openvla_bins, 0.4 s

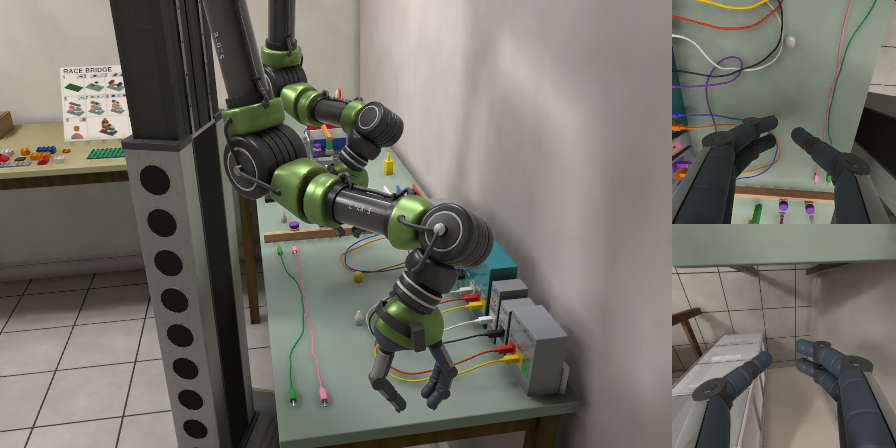R 107 235 804, 12 92 36, 97 -18 14, 25, tips 0 -22 146, 12 20 147, -12 20 146. L 27 11 1269, 4 91 41, -99 9 -10, 15, tips 0 17 146, 12 -15 147, -12 -15 147. Base. Camera 1508, -2 -90 -44

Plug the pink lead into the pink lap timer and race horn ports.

127 129 126 127 130 129 51 128 128 128 128 128 128 128 128 128 126 127 128 130 124 128 31 128 128 128 128 128 128 128 128 128 128 128 128
